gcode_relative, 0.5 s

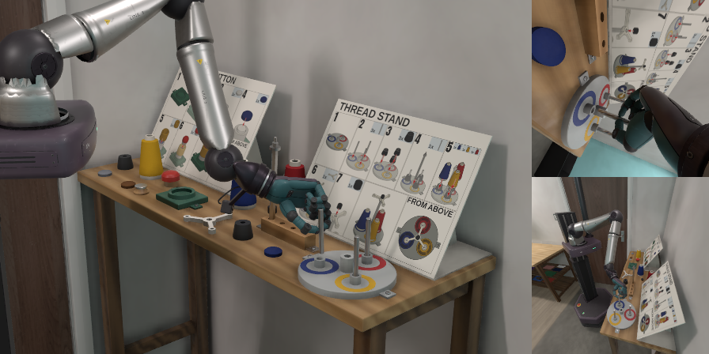R 591 -1 88, 51 -68 -53, 79 62 -3, 0, tips 18 35 107, 19 55 108, 6 44 65, -10 42 57, -22 41 52. Base. Camera 359 -1384 674, 8 94 -32, 100 -9 0

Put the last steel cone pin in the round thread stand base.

G91 G1 X-1.8 Y-0.4 Z-3.3 A-1.5 B1.2 C0.0 S0.0
